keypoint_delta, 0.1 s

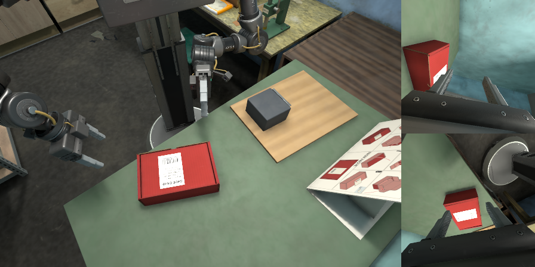R -310 523 288, 33 94 6, -18 0 98, 80. L -17 527 433, 0 10 -99, 2 -99 -10, 70. Base. Camera 727, -4 84 54, 100 5 0

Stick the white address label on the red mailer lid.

done
